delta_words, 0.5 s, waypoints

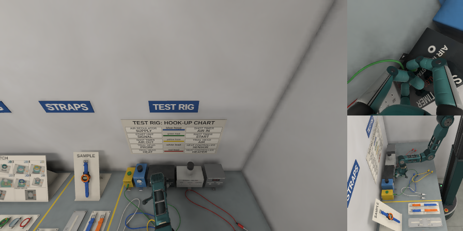R -83 836 383, 0 84 54, -1 -54 84, 20, tips 0 30 106, 10 6 134, -11 6 134. Base. Head 0 33. Camera 1668, 0 54 84, 100 0 0

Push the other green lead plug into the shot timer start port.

R away 17 tipaway 1 close 14t500500500i485490487m515490487 E497501
